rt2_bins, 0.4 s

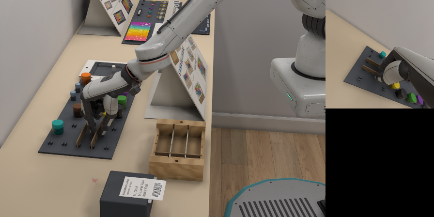R 792 184 31, 9 -3 -100, 94 -34 10, 0, tips 22 55 177, 23 77 179, 9 62 105, -14 57 93, -30 56 84. Base. Camera 801 1549 859, -13 -86 -49, -99 13 2

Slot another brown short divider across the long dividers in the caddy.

0 128 128 133 128 128 128 255 130 137 124 130 117 123 128 128 124 128 128 125 128 128 125 128 128 128
